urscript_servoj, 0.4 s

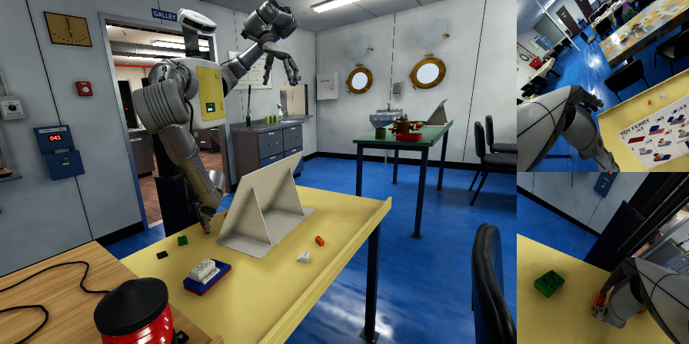R joints 51 66 -125 110 -70 25 60, 174 -281 23, -2 2 -100, -75 66 3, 13, tips 15 30 134, 16 71 135, 7 47 72, -11 44 64. L joints 122 44 -81 114 -87 78 -94, 432 -42 542, -9 5 -99, -97 21 10, 104, tips 9 10 133, 25 -112 135, 6 -113 135, -11 -113 131. Torso joints 821. Base. Camera 683 -1054 477, -32 91 -27, 95 31 -8
servoj([0.8876, 1.1593, -2.1803, 1.9235, -1.2130, 0.4356, 1.0509]) # right
rq_move(223) # right
set_thumb([0.015, 0.030, 0.134]) # right
set_index([0.016, 0.071, 0.135]) # right
set_middle([0.007, 0.047, 0.072]) # right
set_ring([-0.011, 0.044, 0.064]) # right
servoj([2.1221, 0.7653, -1.4133, 1.9968, -1.5182, 1.3692, -1.6473]) # left
rq_move(0) # left
set_thumb([0.009, 0.010, 0.133]) # left
set_index([0.025, -0.112, 0.135]) # left
set_middle([0.006, -0.113, 0.135]) # left
set_ring([-0.011, -0.113, 0.131]) # left
set_torso([0.821])
set_base([0.000, 0.000, 0.0000])

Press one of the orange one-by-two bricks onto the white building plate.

servoj([0.9301, 1.2805, -2.1809, 2.0201, -1.2038, 0.4579, 1.0567]) # right
rq_move(255) # right
set_thumb([0.019, 0.064, 0.121]) # right
set_index([0.022, 0.039, 0.122]) # right
set_middle([0.007, 0.048, 0.068]) # right
set_ring([-0.011, 0.045, 0.061]) # right
servoj([2.1231, 0.7645, -1.4130, 1.9973, -1.5179, 1.3697, -1.6458]) # left
